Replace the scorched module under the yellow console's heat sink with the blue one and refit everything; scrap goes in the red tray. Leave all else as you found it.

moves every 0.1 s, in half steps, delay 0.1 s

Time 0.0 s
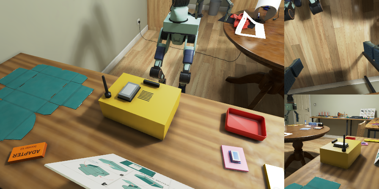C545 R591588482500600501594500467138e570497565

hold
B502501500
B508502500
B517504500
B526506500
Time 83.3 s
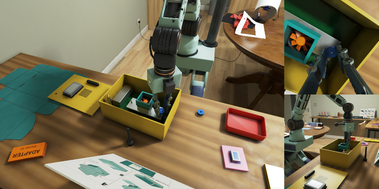C545 R514622352500600501590500543024e539507423

R499498498498380501500
R499498498498380501500
R499498498498382501500
R499498498498382501500
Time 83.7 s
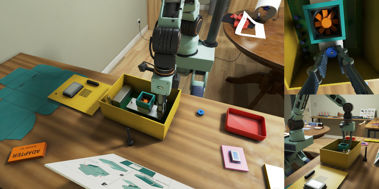C545 R514622352500600501522499598024e535507425

R499498498498380501500
R499498498498380501500
R499498498498382501500
R499498498499388503500
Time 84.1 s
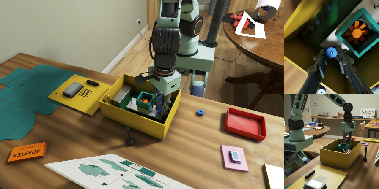C545 R514622352500600501438500578024e530508427

R499498498499406503500
R499498498500428500500
R499498498500462500500e484504505
hold
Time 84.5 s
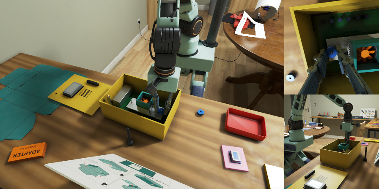C545 R514622352500600501404500527024e526509428

hold
R500500500500500500500
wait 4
R500500500500500500510
R500500500500500500508
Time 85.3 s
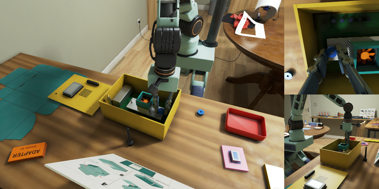C545 R514622352500600501403500524024e524509428

hold
hold
R500500500500524500500
R499498498498570501500
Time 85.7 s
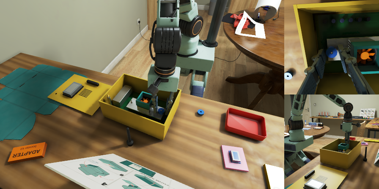C545 R514622352500600501403500524032e524509428

R499498498498606501500
R500498500499620498500
R500500500499622498500
R500500500500618500500
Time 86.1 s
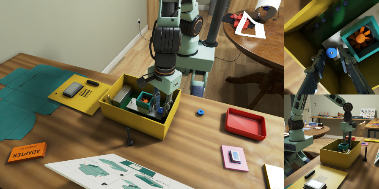C545 R514622352500600500441500580032e529508427

R500500500500620500500
R500500500500618500500
R500500500500618500500
R500500500499618498500
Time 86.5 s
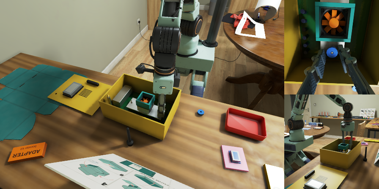C545 R514622352500600500526500597032e534507426

R500500500499620498500
R500500500500620500500
R502500499500618500500
R500500500500620500500
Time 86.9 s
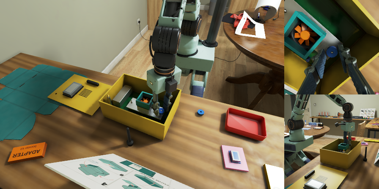C545 R514622352500600500591500541032e539506424

R500500500499618498500
R500500500499620498500
R501500502500620500500
R500502500500620500500
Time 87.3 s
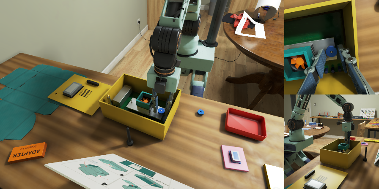C545 R514621352500600500589500454032e543506422

R500502500499620498500
R500500500499618498500
R501500502500618500500
R500500500500618500500
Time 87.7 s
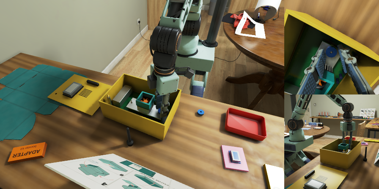C545 R514622352500600500530500405032e547506421

R500500500500620500500
R500500500500620500500
R500500500499618498500
R500500500499620498500
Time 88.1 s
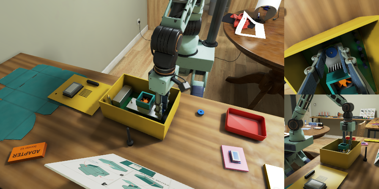C545 R514621352500600500436500423032e552507419

R500502500500618500500
R500502500500618500500
R500500500500608500500
R500500500502588499500
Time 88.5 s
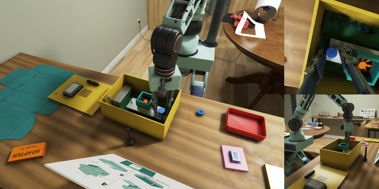C545 R514622352500600500400500503032e557508416

R500500500502558499500e523508487
R500500500500528500500
hold
hold
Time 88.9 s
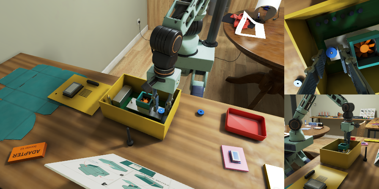C545 R514621352500600500412500547032e561510414

R498500501500500500468
hold
hold
R500500500
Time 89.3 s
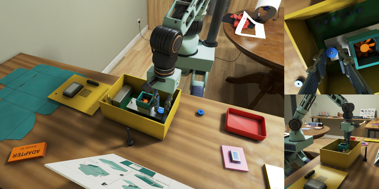C545 R514621352500600500412500548026e561510414

hold
hold
R500500500500494500500
R500500500500454500500
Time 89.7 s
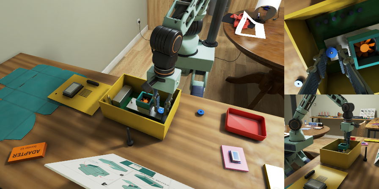C545 R514621352500600500412500547025e561510414

R500500500500408500500
R500500500500386500500
R500500500500380500500
R500500500498382501500
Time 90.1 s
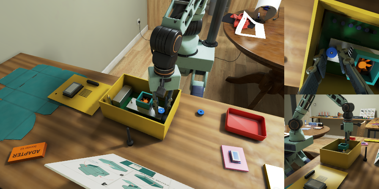C545 R514622352500600500402500482025e557508416

R500500500498380501500
R500498500499382503500
R500498500499380503500
R500498500500378500500
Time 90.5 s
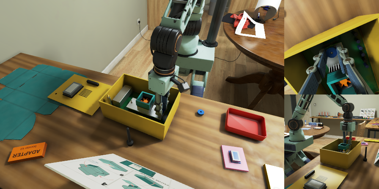C545 R514622352500600500452500412025e552507418

R500498500500380500500
R500498500500382500500
R500498500500380500500
R499498498500380500500
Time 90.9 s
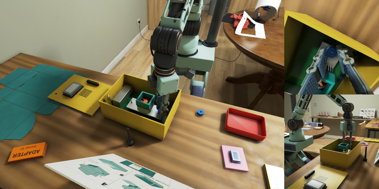C545 R514622352500600500539500408025e548507420

R499498498500380500500
R499498498500380500500
R499498498500382500500
R499498498500382500500
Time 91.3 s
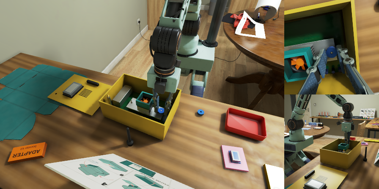C545 R514622352500600500597500474025e543506422

R499498498499382503500
R499498498499382503500
R499498498500380500500
R499498498500382500500
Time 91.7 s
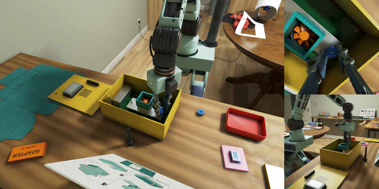C545 R514622352500600500580500559025e539506424

R499498498499382503500
R499498498499380503500
R499498498500380500500
R499498498500382500500
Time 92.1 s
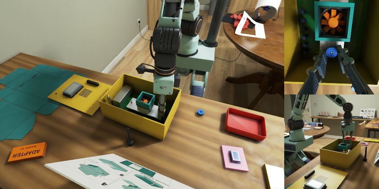C545 R514622352500600501505499600025e534507425

R499498498498380501500
R499496498500380500500
R499496498500384500500
R499498498498402501500
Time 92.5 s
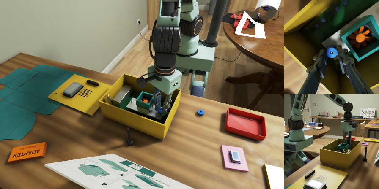C545 R514621352500600501425500566025e529508427

R498498501498424501500
R497498499500456500500e483504507
R499500498500484500500
hold
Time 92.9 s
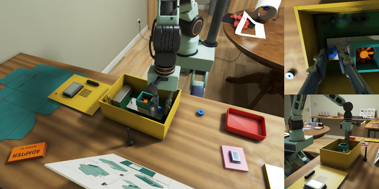C545 R514621352500600500403500525025e525508429

R500500500
R500498500
R500482500500504500500
R500462500500512500500
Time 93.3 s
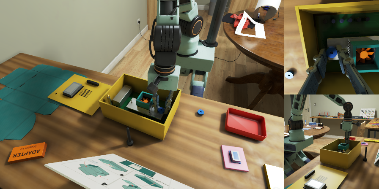C545 R514620352500600500403500525025e525508429

R500434500500540500500
R502412499500570500500
R512414493500584500500
R528432484500588500500
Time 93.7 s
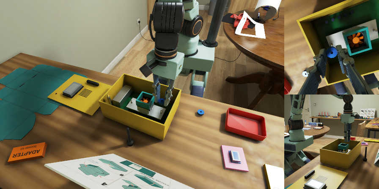C545 R514607352500600500414500551025e530505433

R555468468502586499500
R580502454502584499500
R587534447500576500500
R587554447499572498500
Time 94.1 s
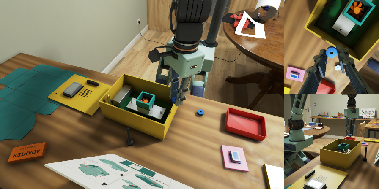C545 R528600344500600501469499595025e537505429

R577572453499568498500
R566584462497564499500
R545588474497558499500
R528586484497550499500
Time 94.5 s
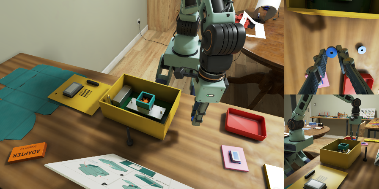C545 R542614335500600501512499599025e540510416

R511566491499534498500
R503544498499516498500
R500526500
R500514500
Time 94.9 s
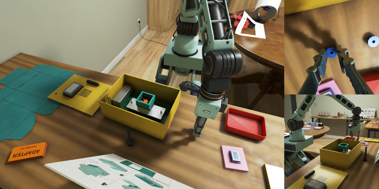C545 R546629333500600500538500592025e541515409

R500506500
hold
hold
R498502501500500500540
R498502501500500500540
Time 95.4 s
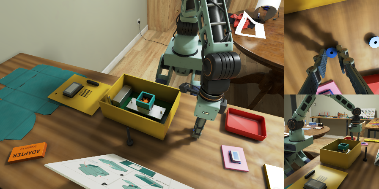C545 R546630333500600500538500593025e541515409

R498502501500500500540
R500500500500500500540
hold
hold
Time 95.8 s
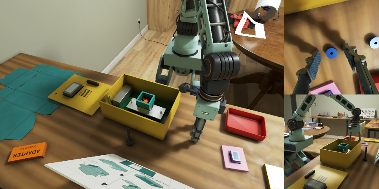C545 R546631333500600500538500592065e541515409

hold
hold
R500490500
R501470502
R496442505
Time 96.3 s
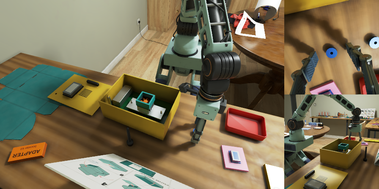C545 R546630333500600500538500592072e541515409

R486410508
R466398517500502500500
R441406534
R420426546503502501500
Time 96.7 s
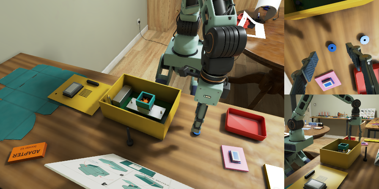C545 R543613335500600499539501592072e542509417

R405446555503504501500
R397470557500504500500
R390486561500504500500
R394502561
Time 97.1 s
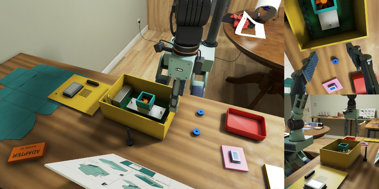C545 R523600346500600499541500591072e540504429

R398518559503504501500
R417538548
R454568524
R482586508
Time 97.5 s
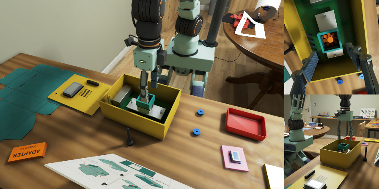C545 R502604359501600500543500590072e535503434

R497588502
R500572500
R502546499
R502524499
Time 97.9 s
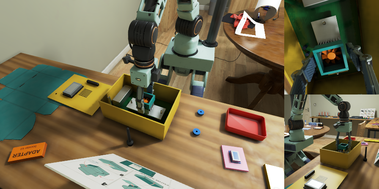C545 R499622360500600501543499590072e530507429

R500508500
R500502500
hold
hold
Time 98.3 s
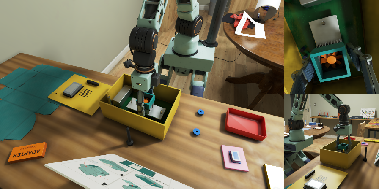C545 R499625360500600500543500590072e530507428

R500502500
R500506500
hold
hold
hold
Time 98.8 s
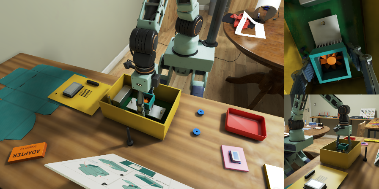C545 R499625360500600500543500590072e529508427

R500500500500500500460
R500500500500500500460
R500500500500500500460
R500500500500500500460
R500500500500500500490
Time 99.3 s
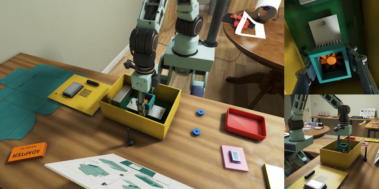C545 R499625360500600500543500590060e529508427

R500500500500500500490
R500500500500500500490
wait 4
R500494500
R500488500
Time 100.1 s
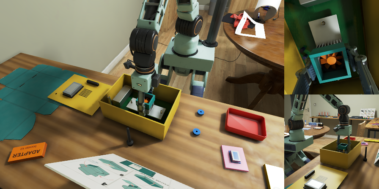C545 R499625360500600500543500590059e529507427

R500472500
R500454500
R500422500
R501404497
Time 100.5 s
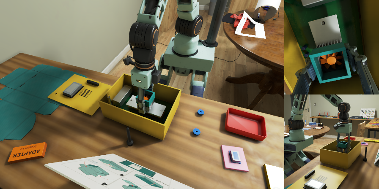C545 R499620360500600500543500590059e531506429

R508408491
R517430477
R537454449500498500500
R556478421
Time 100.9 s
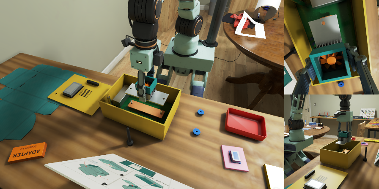C545 R500603358500600500543500590059e535503434

R566492407500496500500
R567494404
R567498404
R568500406497498499500
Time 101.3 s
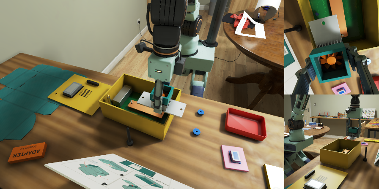C545 R514598339500600501541499591059e535509422

R568504406497496499500
R564510410
R554526425
R536542450498498501500
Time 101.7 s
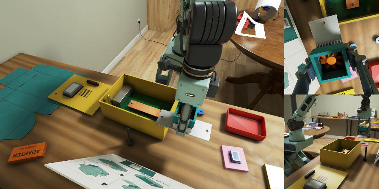C545 R529600318500600501539499592059e537519405

R516570475
R504596491
R500602500499500498500
R498590501
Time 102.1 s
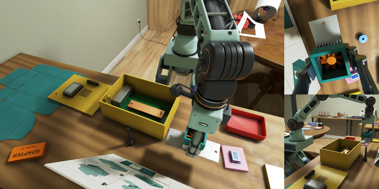C545 R534615311499600500538500592059e538527397

R498566501
R500544500
R501522502
R501512502
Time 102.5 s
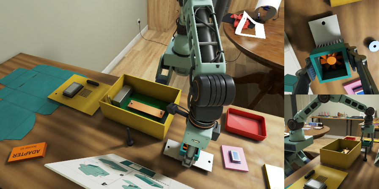C545 R534630311500600500538500592059e537531394

hold
R500500500
hold
hold
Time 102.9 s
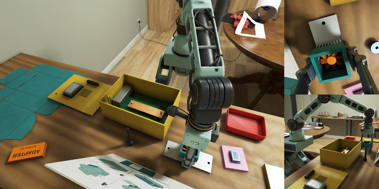C545 R534632311500600500538500592059e537531394

R500502500500500500510
hold
hold
hold
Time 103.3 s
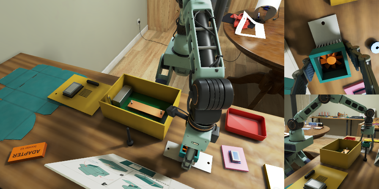C545 R534632311500600501538500592069e537531393

R498488501
R498466501
R500436500
R502406499
